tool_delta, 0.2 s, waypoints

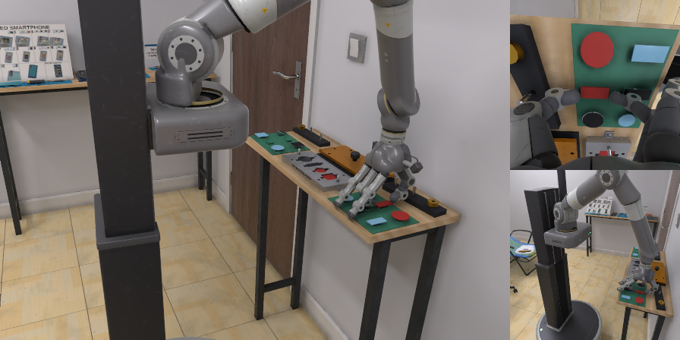R 355 563 1083, 0 100 0, -91 0 -41, 48, tips 0 -37 158, 30 122 159, 0 34 161, -30 122 159. Base. Camera 1427, 1 40 91, 100 -3 0

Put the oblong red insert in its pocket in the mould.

R500500499500500500501t500500500i500503497m500500500r500503497 B500500500
